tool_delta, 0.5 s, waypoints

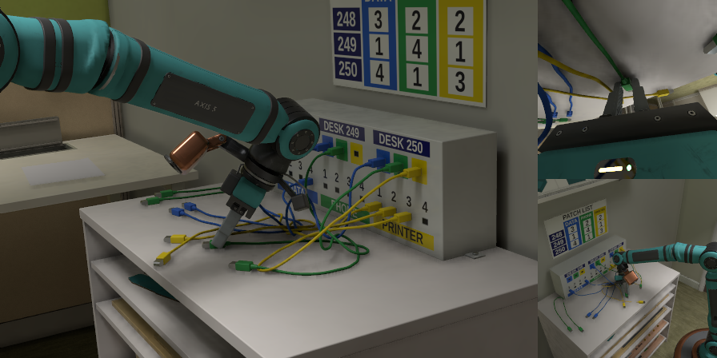R -107 418 1321, -56 83 6, -11 0 -99, 18. Camera 436, -1 24 97, 100 6 0

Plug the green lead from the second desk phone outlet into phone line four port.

R505493497523467524500
